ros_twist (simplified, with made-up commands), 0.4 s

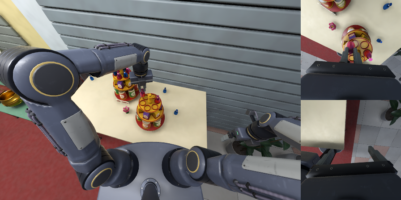R 177 -440 220, 0 0 -100, -7 -100 0, 110. L 436 46 320, -1 1 -100, 18 -98 -1, 15. Base. Head 0 56. Camera 42 -2 795, 56 0 -83, 0 -100 0

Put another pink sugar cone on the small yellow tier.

right_twist: {linear: {x: 0.000, y: 0.000, z: 0.000}, angular: {x: 0.00, y: 0.00, z: 0.00}}
right_gripper: {position: 0.110}
left_twist: {linear: {x: -0.002, y: -0.034, z: -0.049}, angular: {x: 0.00, y: 0.00, z: 0.00}}
left_gripper: {position: 0.012}
cmd_vel: {linear: {x: 0.000, y: 0.000}, angular: {z: 0.000}}
head: {pan: 0.00, tilt: 0.00}
